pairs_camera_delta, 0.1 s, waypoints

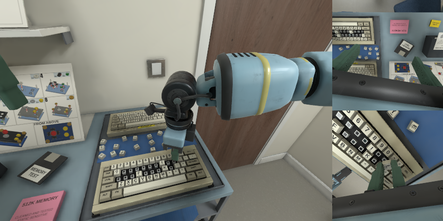R 30 129 401, 0 82 57, 27 -54 79, 17. L -262 -15 175, 0 82 57, -100 0 0, 110. Camera 401, 0 -82 -57

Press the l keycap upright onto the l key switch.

R: position x=-10 y=+13 z=-15 rotation rx=+0.1 ry=-17.1 rz=-11.9 grip=-7 | L: position x=+0 y=+0 z=+0
